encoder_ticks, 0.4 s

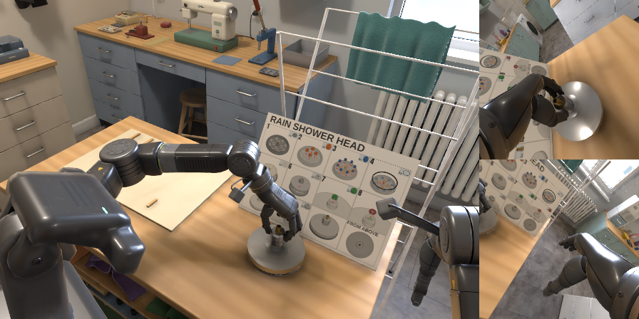R joints 109 49 -59 88 -100 96 -157, 557 -277 254, 0 0 -100, 97 24 0, 96, tips 15 -12 123, 21 106 124, 4 106 125, -13 107 122, -28 104 102. L joints 102 31 -83 85 98 -62 -10, 572 46 79, 1 0 -100, -46 89 -1, 31, tips 15 -23 124, 24 -70 126, 6 -69 125, -10 -41 58, -21 -40 53. Torso joints 192. Base. Camera 61 -323 748, 57 58 -58, 73 -68 3
3293,2607,1380,3047,909,3140,256,96,15,-12,123,21,106,124,4,106,125,-13,107,122,-28,104,102,3210,2405,1109,3017,3160,1337,1937,31,15,-23,124,24,-70,126,6,-69,125,-10,-41,58,-21,-40,53,192,0,0,2048

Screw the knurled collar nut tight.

3292,2608,1380,3047,909,3139,257,96,15,-12,123,21,106,124,4,106,125,-13,107,122,-28,104,102,3172,2269,1194,2721,3367,1064,1320,17,16,-38,121,23,-60,124,6,-64,123,-10,-42,57,-21,-41,52,192,0,0,2048
